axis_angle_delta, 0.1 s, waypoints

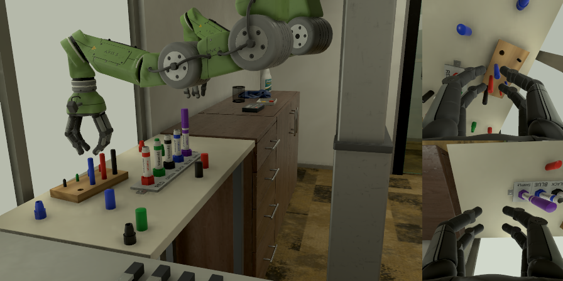R 442 -371 206, 0 0 -100, 0 100 0, 35, tips 18 -26 147, 18 26 146, -18 26 146, -18 -26 146. L 544 128 128, 0 0 -100, 98 21 -1, 23, tips 19 20 147, 18 -20 147, -18 -19 147, -18 20 146. Base. Camera -81 947 398, 32 -91 -25, -94 -33 -2

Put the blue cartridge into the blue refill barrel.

right position: 0.0 0.0 0.0; gripper: 3.6; thumb: 0.0 0.0 0.1; index: 0.0 0.1 0.1; middle: 0.0 0.1 0.1; ring: 0.0 -0.1 0.1
left position: 0.7 0.9 -0.6; rotation: 0.09 -0.02 1.00 2.6; thumb: 0.0 0.0 0.0; index: 0.0 0.0 0.0; middle: 0.0 0.0 -0.1; ring: 0.0 0.0 0.0
base: 0.0 0.0 0.0
